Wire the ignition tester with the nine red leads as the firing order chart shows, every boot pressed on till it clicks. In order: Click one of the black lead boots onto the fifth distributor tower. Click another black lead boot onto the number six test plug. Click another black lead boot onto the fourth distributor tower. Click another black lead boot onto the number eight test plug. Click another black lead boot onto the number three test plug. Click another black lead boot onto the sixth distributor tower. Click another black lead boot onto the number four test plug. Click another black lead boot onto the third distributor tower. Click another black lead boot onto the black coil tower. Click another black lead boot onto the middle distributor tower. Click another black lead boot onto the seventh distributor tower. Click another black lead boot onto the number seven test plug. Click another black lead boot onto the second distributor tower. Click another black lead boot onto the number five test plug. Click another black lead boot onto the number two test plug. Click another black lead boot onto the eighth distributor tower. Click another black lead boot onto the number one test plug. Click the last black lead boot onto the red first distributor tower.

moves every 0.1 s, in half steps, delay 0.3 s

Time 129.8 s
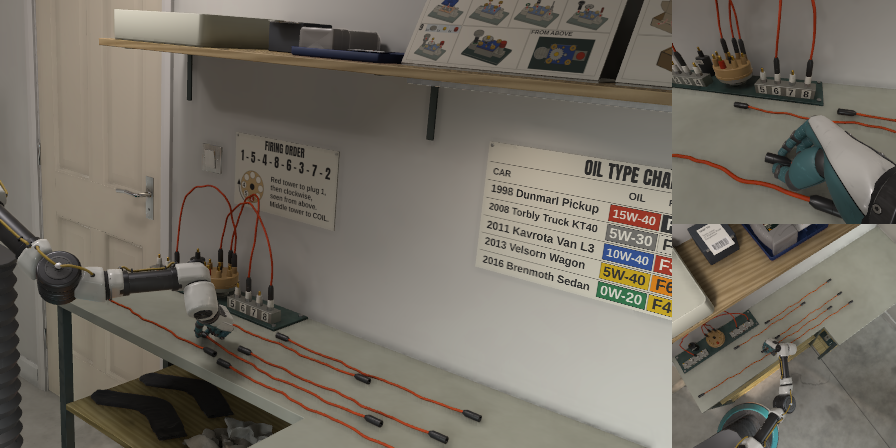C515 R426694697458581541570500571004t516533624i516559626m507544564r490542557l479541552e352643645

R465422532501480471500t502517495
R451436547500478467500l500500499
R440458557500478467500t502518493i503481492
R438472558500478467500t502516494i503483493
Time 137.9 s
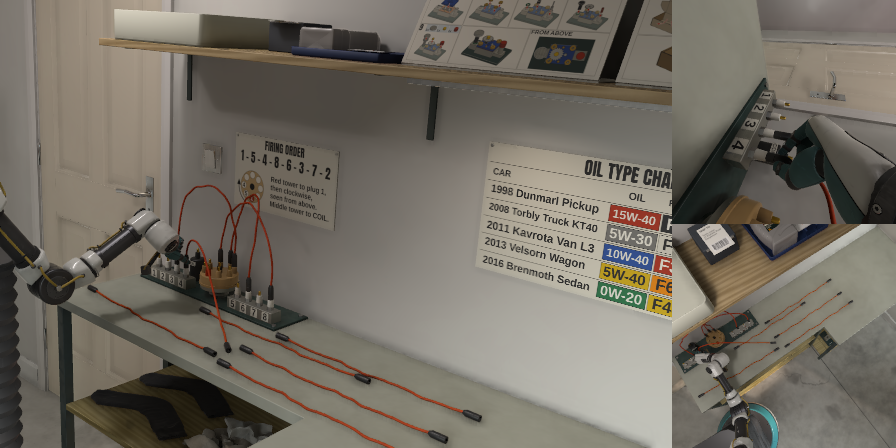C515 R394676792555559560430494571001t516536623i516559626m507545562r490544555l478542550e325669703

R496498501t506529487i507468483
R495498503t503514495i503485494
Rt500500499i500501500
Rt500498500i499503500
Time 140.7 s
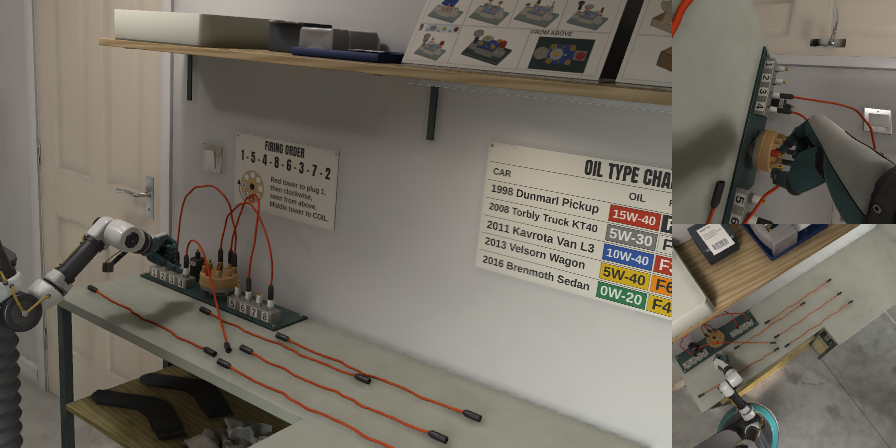C515 R398670752576561521479493597015t515526624i515568626m506543574r490540566l479539560e313678678

R536502449498540501500
R535502451498542501500
R535502451498542501500
R535502453498542501500
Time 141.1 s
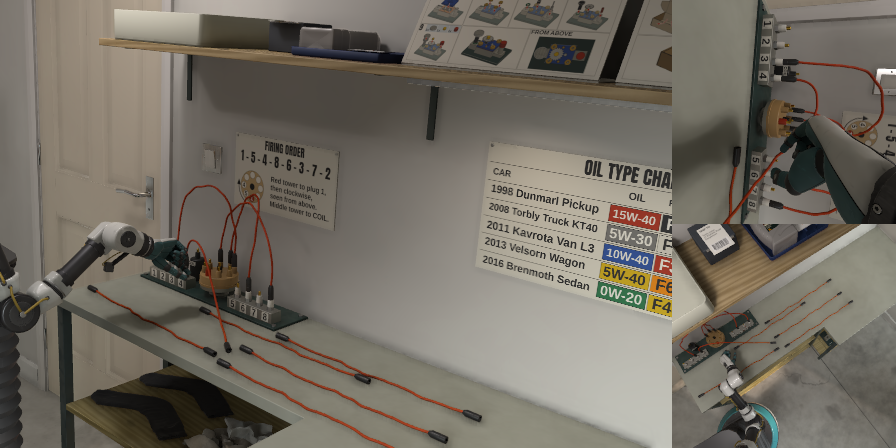C515 R405671741578563499506493600015t515526624i515568626m506543574r490540566l479539560e313679677

R537502452498542501500
R537502452500540502500
R538500450500540500500
R538502448498542501500
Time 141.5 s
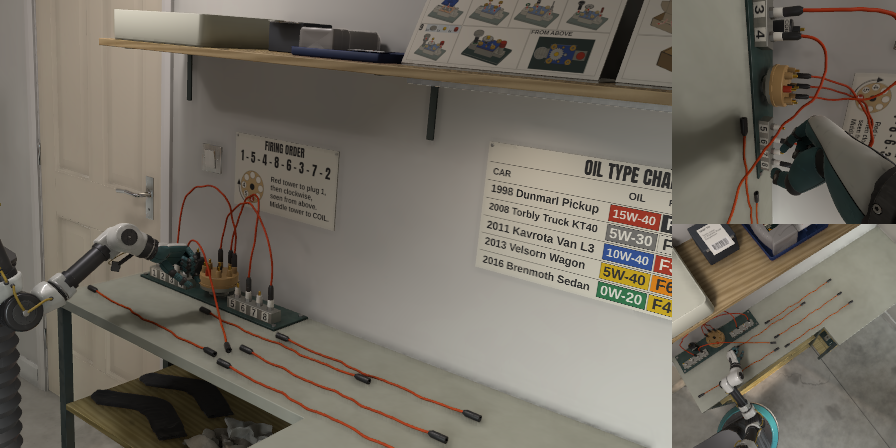C515 R413672730573564477534495594015t515526624i515568626m506543574r490540566l479539560e315678678

R538502448498542501500
R540502448500540502500
R541500444500540502500
R542502441500540502500
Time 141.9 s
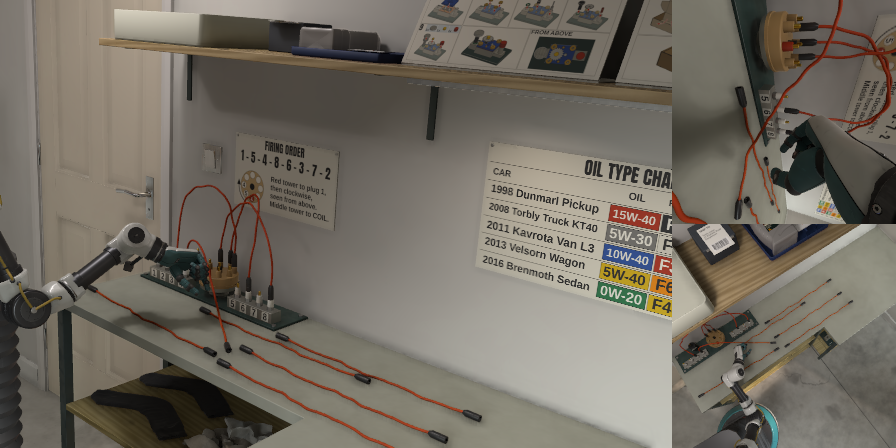C515 R420673719563565457559496581015t515526624i515568626m506543574r490540566l479539560e320676679

R545502435498542501500
R550508434498540501500
R553512429498540501500
R551528430500538502500
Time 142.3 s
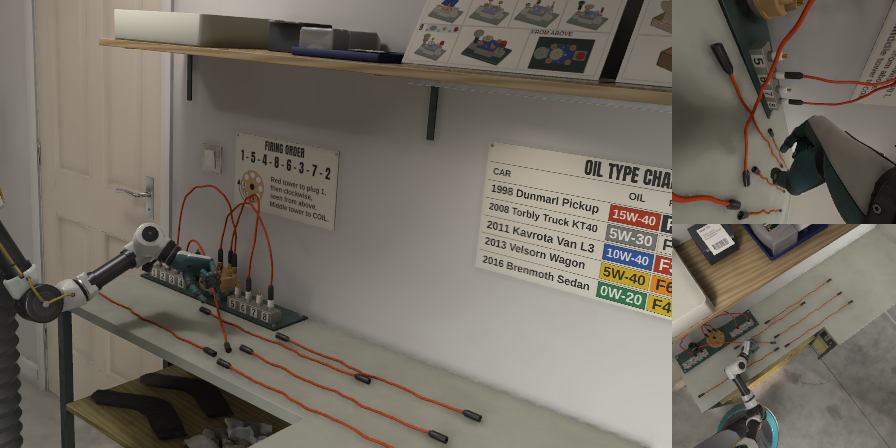C515 R428674708548566442579498561015t515526624i515568626m506543574r490540566l479539560e328672679

R545546437500536502500
R529552458500526500500
R511544480
R499526496
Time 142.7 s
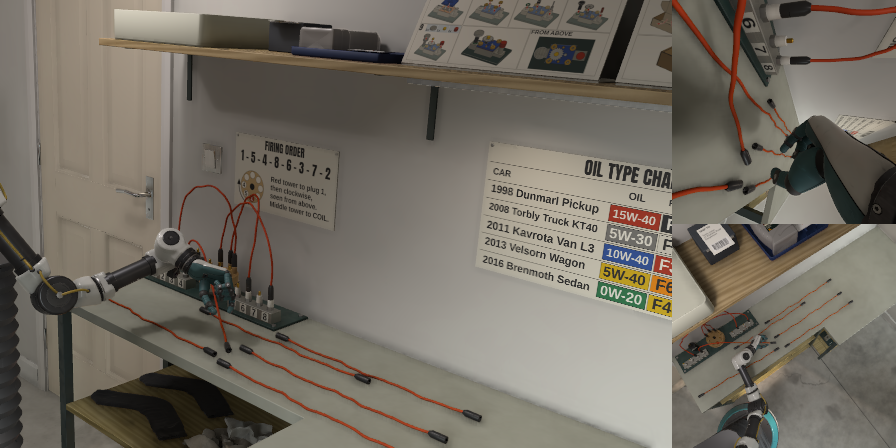C515 R438678694529566430593500537015t515526624i515568626m506543574r490540566l479539560e337667679

R496508501500500500500
R498498501
hold
hold
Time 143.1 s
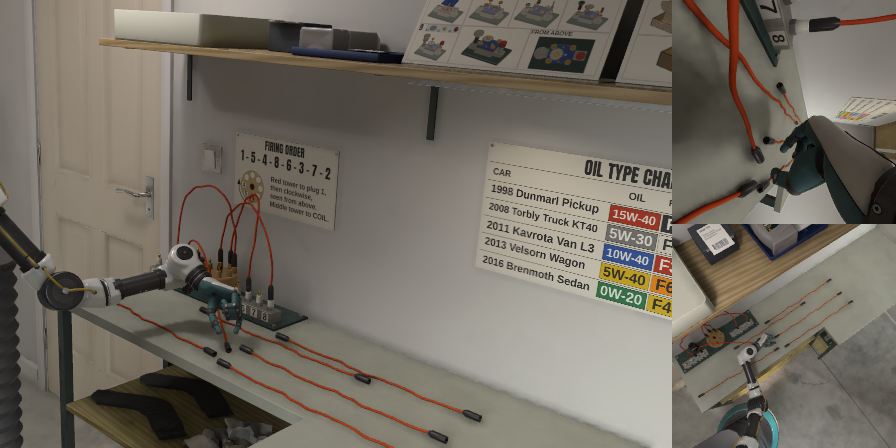C515 R442687688520566427597500526015t515526624i515568626m506543574r490540566l479539560e339665680

hold
hold
hold
R498494501
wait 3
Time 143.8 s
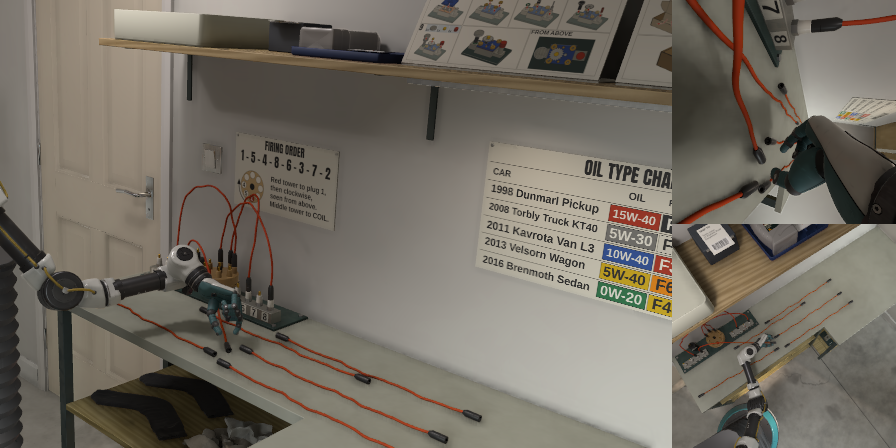C515 R442688688520566427597500526015t515526624i515568626m506543574r490540566l479539560e339665681

R498508501
R498520501498498500500
R496530501498496500500
R496530501
R496528501
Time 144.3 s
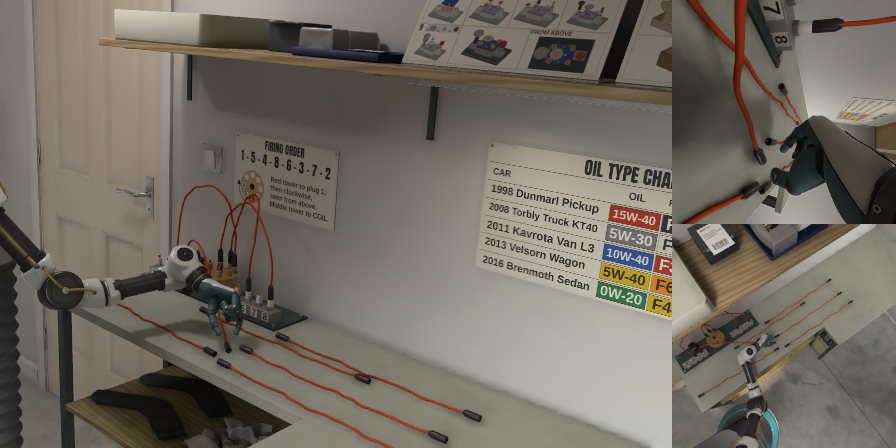C515 R442689688520566427596500526015t515526624i515568626m506543574r490540566l479539560e339665681

R498522501
R498516500
R498510500
R498504500
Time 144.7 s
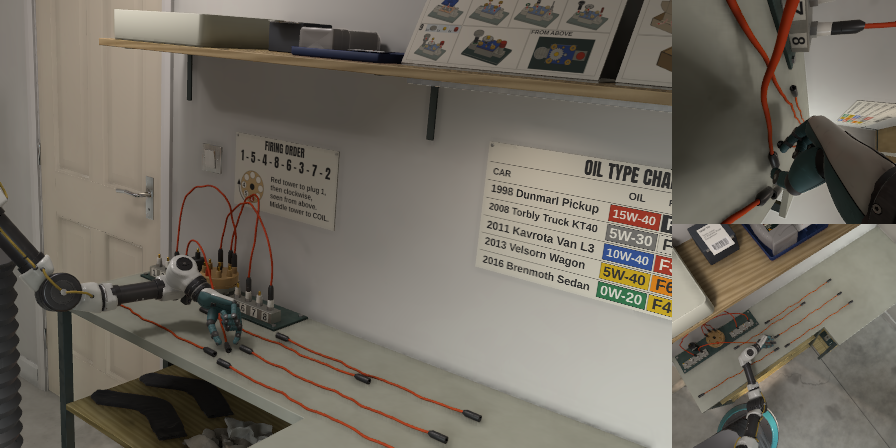C515 R442695689521565427596500528015t515526624i515568626m506543574r490540566l479539560e338666681

hold
hold
Rt500504500i500495500
hold
